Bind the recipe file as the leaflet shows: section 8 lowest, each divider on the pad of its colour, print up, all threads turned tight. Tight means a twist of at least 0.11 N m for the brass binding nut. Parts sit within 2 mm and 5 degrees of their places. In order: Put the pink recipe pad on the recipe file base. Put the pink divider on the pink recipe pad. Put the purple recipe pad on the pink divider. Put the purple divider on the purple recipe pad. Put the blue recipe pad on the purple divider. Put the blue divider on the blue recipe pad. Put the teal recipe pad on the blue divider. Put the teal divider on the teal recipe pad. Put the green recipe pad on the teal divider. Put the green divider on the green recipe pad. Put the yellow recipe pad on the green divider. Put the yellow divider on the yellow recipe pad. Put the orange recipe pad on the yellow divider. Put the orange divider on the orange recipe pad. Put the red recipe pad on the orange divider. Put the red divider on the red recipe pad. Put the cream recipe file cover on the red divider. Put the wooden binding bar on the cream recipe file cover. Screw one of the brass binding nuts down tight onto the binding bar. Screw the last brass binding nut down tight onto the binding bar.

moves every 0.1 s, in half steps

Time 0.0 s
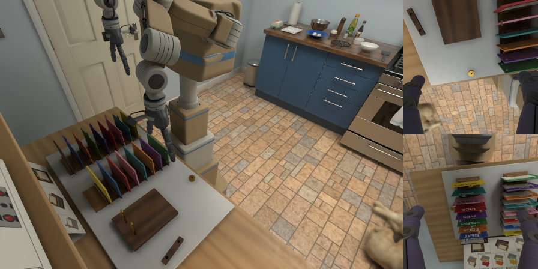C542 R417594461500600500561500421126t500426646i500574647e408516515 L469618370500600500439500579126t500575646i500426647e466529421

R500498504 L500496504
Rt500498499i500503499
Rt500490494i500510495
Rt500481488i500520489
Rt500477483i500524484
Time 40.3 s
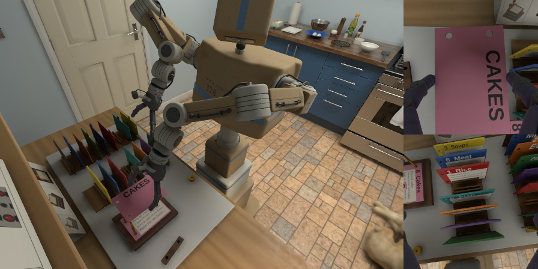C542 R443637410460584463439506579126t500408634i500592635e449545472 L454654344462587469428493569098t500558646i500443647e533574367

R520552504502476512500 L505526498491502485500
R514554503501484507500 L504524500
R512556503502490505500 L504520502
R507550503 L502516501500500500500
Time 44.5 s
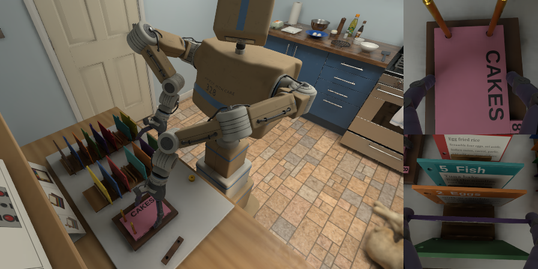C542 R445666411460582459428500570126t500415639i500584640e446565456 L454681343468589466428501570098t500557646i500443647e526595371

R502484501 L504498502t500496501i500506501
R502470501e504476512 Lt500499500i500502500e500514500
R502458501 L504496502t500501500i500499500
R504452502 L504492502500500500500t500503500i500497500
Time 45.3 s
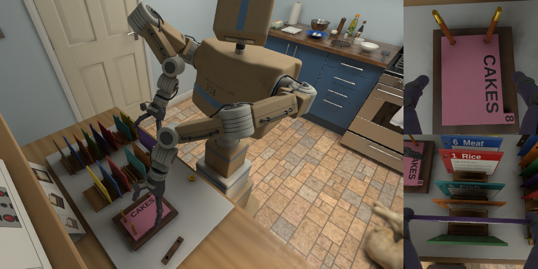C542 R445646410460582459428500569126t500415639i500583640e448550467 L454672343468588466428501570121t500568646i500430646e528590369

R491402496497518490500e509452553 L502384516506498511500t500504500i500499500
R481414488496532483500e508468538 L502384527510494523500
R474438483495542481500 L499402539515492536500e559462444
R471460482496546479500 L496422546521490545500
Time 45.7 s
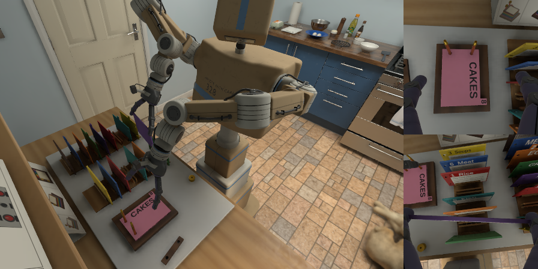C542 R442628409461585464444509582126t500415639i500583640e449542476 L453649349455584470427485567126t500572646i500429646e537577361

R469468481495548476500 L497432550523490550500
R468468483495550476500 L495436554522490552500
R469468485492550477500 L494438556522490552500
R469468485491548479500 L494442558523490550500
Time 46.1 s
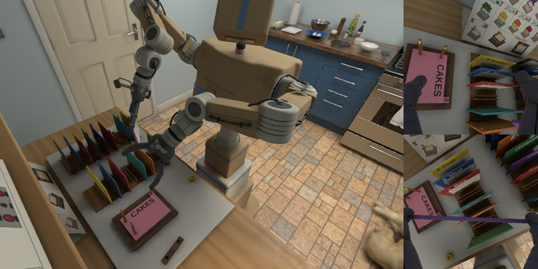C542 R435622405466590474479519596126t500415639i500583640e449544474 L451635359429566477435449557126t500572646i500429646e549577351

R467470485494548478500 L491444563523490550500
R467470485494548478500 L488450573523490550500
R471472486493544480500 L479462589521492550500
R474474489494538483500 L472474607518492546500
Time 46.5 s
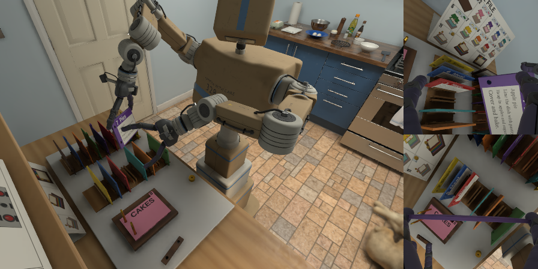C542 R428616401473595481517524596126t500415639i500583640e450546469 L447625374411540480455421542126t500572646i500429646e549584349

R481480492496526488500 L469488615516492539500
R488486497497518492500 L467498614512492533500
L463496584508494523500
R501496503 L461490553505498513500
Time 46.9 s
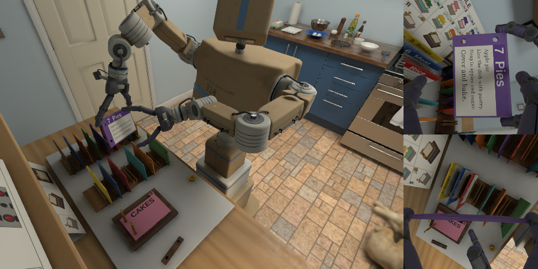C542 R425614400477596483532524592126t500415639i500583640e452547466 L439623395405521478473410533126t500572646i500429646e535592359

R504498502500500500500 L462490524501500507500
L467496506
L472500495
L476502495
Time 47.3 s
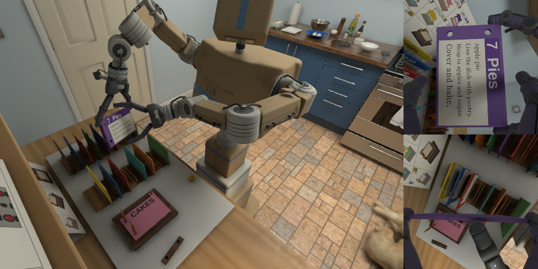C542 R425614400478596483532524592126t500415639i500583640e452547466 L431622397404518478475409532126t500572646i500429646e531590364

R504496502 L488500497
hold
hold
hold
